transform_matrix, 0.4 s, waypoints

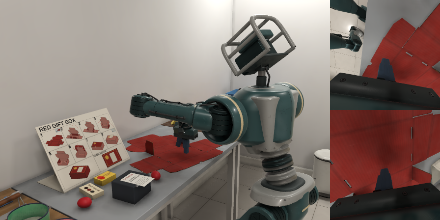R 534 -16 827, 11 34 -93, 0 94 34, 0. L 380 71 857, 2 -5 -100, 95 31 0, 0. Base. Camera -602 1022 1390, 75 -62 -23, -64 -76 -2
right matrix: -0.994 -0.001 0.106 0.534 0.035 0.939 0.341 -0.016 -0.100 0.343 -0.934 0.827; gripper: 0.000
left matrix: -0.308 0.951 0.020 0.380 0.950 0.308 -0.053 0.071 -0.057 0.003 -0.998 0.857; gripper: 0.000
base: 0.000 0.000 0.000

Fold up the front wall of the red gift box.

right matrix: -0.994 -0.002 0.106 0.534 0.034 0.939 0.341 -0.015 -0.100 0.343 -0.934 0.792
left matrix: -0.003 1.000 -0.004 0.329 1.000 0.003 0.004 0.045 0.004 -0.004 -1.000 0.813
